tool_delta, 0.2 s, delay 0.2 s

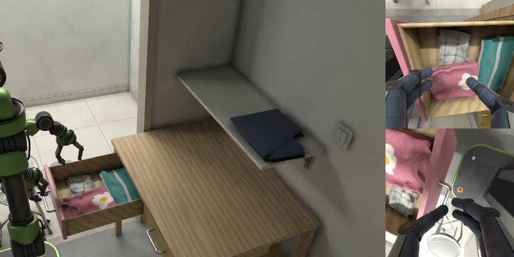R -530 1335 1285, 12 98 15, -60 20 -78, 5, tips 0 -11 144, 12 12 146, -12 11 146. L -444 1303 1501, 17 98 -11, 93 -12 34, 57, tips 0 38 146, 12 -37 147, -12 -37 147. Base. Camera 2104, 6 58 81, 99 -10 0

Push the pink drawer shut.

R480514525506499496495t500503501i500495501m500495501 L509509493495503498501t500500500i500500500m500500500 B500500500
